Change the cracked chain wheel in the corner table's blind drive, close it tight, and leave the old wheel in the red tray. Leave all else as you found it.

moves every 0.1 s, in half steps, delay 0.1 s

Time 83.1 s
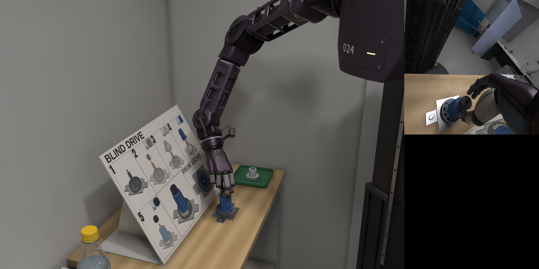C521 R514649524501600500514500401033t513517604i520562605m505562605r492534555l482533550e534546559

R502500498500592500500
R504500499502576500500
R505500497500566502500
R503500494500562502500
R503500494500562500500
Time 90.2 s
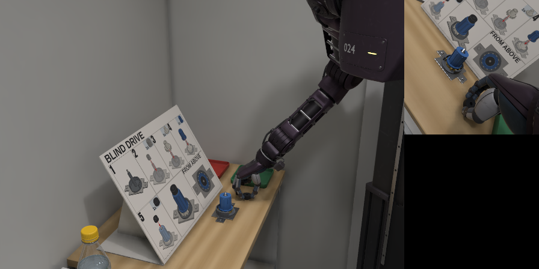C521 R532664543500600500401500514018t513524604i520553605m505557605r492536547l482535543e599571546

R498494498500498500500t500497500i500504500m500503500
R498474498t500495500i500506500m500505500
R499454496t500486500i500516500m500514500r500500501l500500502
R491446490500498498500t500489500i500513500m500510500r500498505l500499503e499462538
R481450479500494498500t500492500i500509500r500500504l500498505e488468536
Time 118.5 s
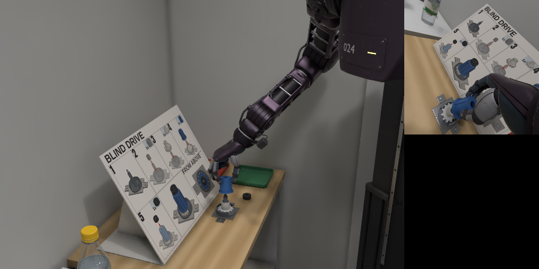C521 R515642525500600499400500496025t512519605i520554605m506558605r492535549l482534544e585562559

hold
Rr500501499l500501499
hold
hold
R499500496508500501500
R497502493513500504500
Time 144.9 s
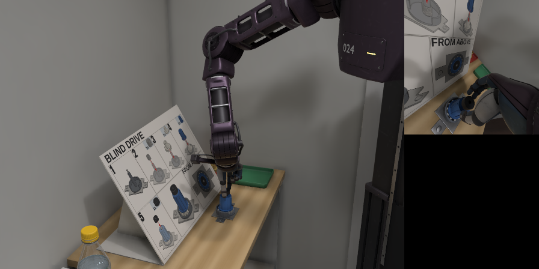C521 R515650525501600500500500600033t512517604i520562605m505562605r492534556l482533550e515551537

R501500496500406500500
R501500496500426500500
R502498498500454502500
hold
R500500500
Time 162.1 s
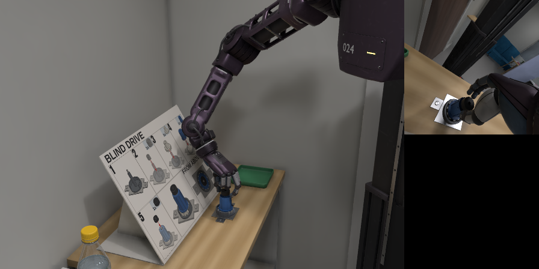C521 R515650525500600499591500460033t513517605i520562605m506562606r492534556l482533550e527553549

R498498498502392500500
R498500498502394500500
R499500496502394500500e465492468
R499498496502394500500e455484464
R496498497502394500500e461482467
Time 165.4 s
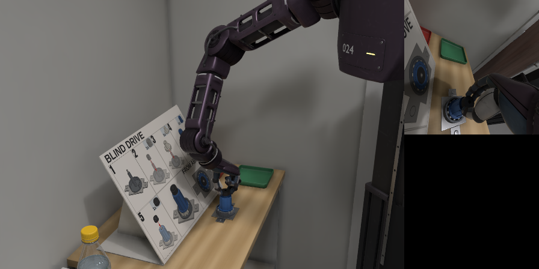C521 R514650525500600500596500527018t513524604i520555605m505555605r492534550l482534545e518551541

R505498497500606500500
R505498497498606500500
R505498497498606500500
R503498496498606500500t502524491i498490497r500501499l500501499
R503498496498606500500
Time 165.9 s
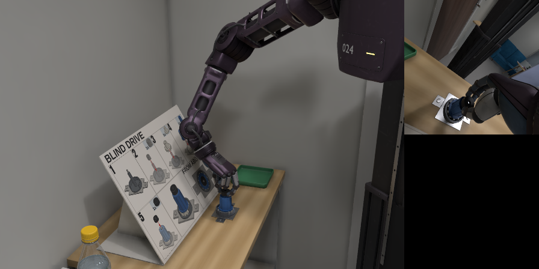C521 R515650525500600501576500435018t513524604i521554605m505554605r492535548l482534544e527550552

R503498496500608500500
R503498494500606502500
R503498494498606502500
R501498494498602502500
R501498494498590500500
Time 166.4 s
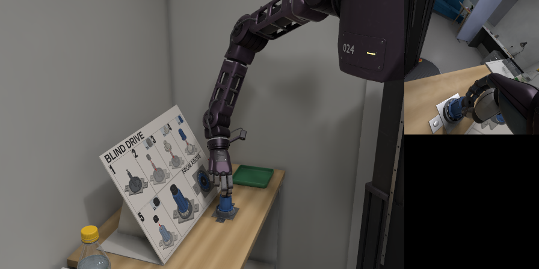C521 R515650525500600500477500403018t513524604i520554605m505554605r492535547l482535543e540546562

R501500494500572500500
R501500492500562500500
R501498492500562500500
R501498492498566502500
R501498494500568502500
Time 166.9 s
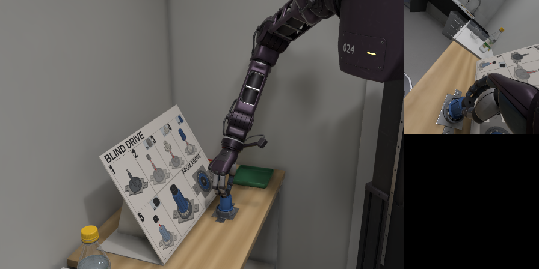C521 R515650525501600500428501431018t512524604i520554605m505554605r492535547l482535543e562553565

R501498496502562502500e625568458
R499498496502556502500
R500500498500548502500
R500500498500542502500
R499498496502540500500
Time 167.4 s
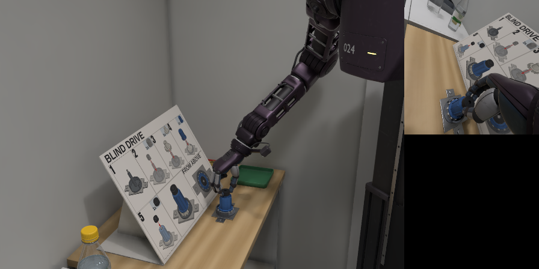C521 R515650525500600499403500476018t512525604i521555605m505555605r492535547l482535543e588568553

R499498496502538500500t503522492i497488496r499501499
R499498496502538502500
R500500498502538502500
R500498498500540500500
R500498498500540500500
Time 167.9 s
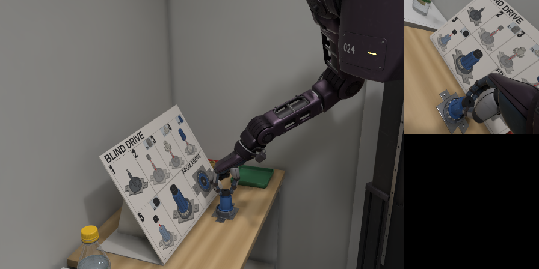C521 R515650525500600500401500512018t511524604i519555605m505555605r491536547l482535543e598579535

R500500498500540500500e509524447
R500500498502536500500t507523492e501514470
R500498498502526500500
R500498500500516500500e498506489
R500500500500512500500t510522492m500487495e496504497
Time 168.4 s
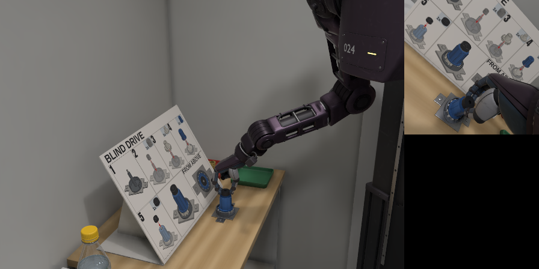C521 R515650525500600500409500541018t508525604i520555605m505555605r491536547l482535543e599583526

R500498498500514500500
R500498498500514500500e495504493
R500500498500514500500
R500500498500514500500e494502497
R500498498500514498500
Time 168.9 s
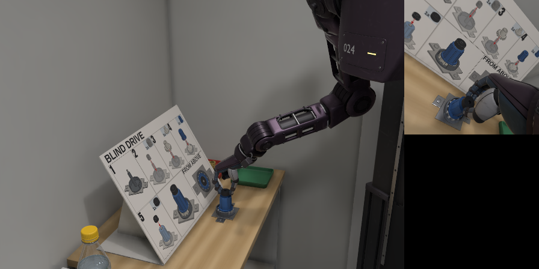C521 R515650525499600499414500551018t510524604i520555605m506555605r491536547l482535543e598584524

R500500500502512498500t509523491e494502499
R502500498500514500500e494502499
R502498498500514500500
R500500500500514500500e494504497
R500500500500514500500t510523491e492504501
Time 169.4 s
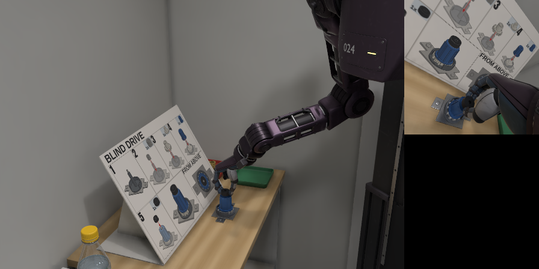C521 R515650525500600500421500561018t510525604i520555605m506555606r491536547l482535543e597585523

R502498498500514500500e492504501
R502498498500514500500e492502499
R500500500500514500500e492502499
R502500500500514500500e492504499
R502498498500514500500t511523491
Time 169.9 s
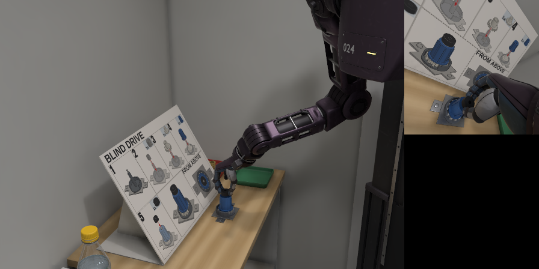C521 R515650525499600499429500570018t511524604i520554605m506555606r491536547l482535543e595585523

R500500498500498500500
hold
hold
hold
hold
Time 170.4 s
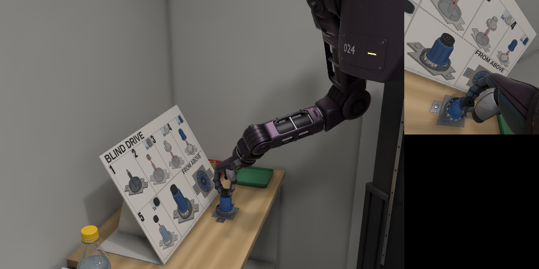C521 R515650525499600499428500570018t512524604i520554605m506555606r491536547l482535543e595585524

Rt508519493i498491497m499489495
R500500498500504500500t503507498i499497499m499496498e495498507
Rt500499500i500501500m500501500e492498513
R500498498500504498500t500497500i500503500m500503500
Rt501495500i500505500m501504500
R500492498502500500500t501484500i500516500m500515500r500500501l500499501
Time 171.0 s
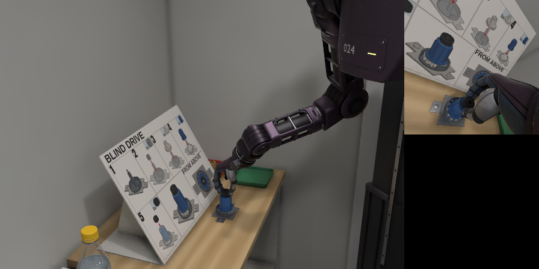C521 R515650525500600500430500572024t512521604i520558605m506559605r491536547l482535543e594585525

R500474498502498500500t501474500i500529500m500524500r500498505l500498505e502492514
R501456496500498500500t501471498i500527499m499528499r500499504l500499503e505490519
R501444492500494500500t500480498m499519499r501498504l500499502e512490510
R502438486500488500500r500499504l501499502e514490511
R504444474500480498500t500497500i500502500r500499504l501499503
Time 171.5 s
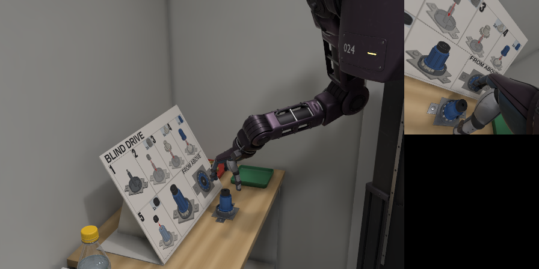C521 R515640524500600500428500569081t513490603i520588604m505588605r492534552l482533546e597582529

R508454467500472498500r500500503
R508462463500468500500
R509470459500468500500l500500501
R509472461500468500500
R506474463500470500500
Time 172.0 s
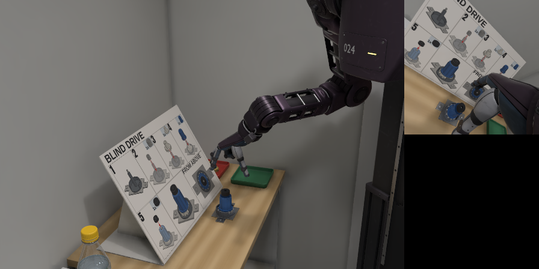C521 R518628514500600501411500545081t513489603i520589604m505589605r492534555l482532550e599578535

R505480472500478500500
R503488480498486500500
R500494490
R499498494500498500500
hold
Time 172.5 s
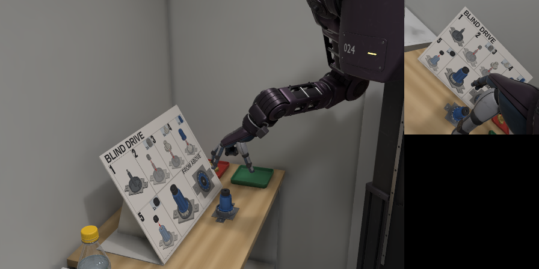C521 R519625510500600500406500534081t513489603i520589604m505589605r492534555l482532550e598577538

hold
hold
hold
hold
R498500498
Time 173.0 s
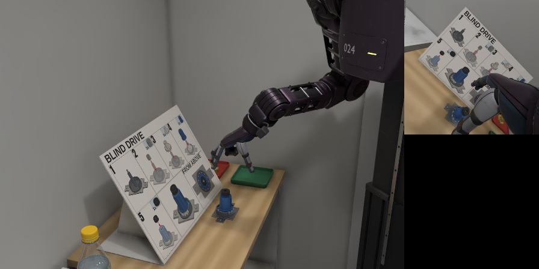C521 R519625510500600500406500534081t513489603i520589604m505589605r492534555l482532550e598577538

hold
hold
hold
hold
hold
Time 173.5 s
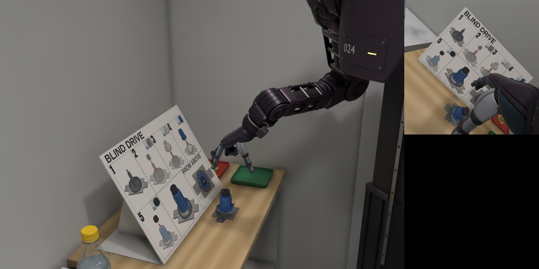C521 R518625510500600500406500534081t513489603i520589604m505589605r492534555l482532550e598577538

done
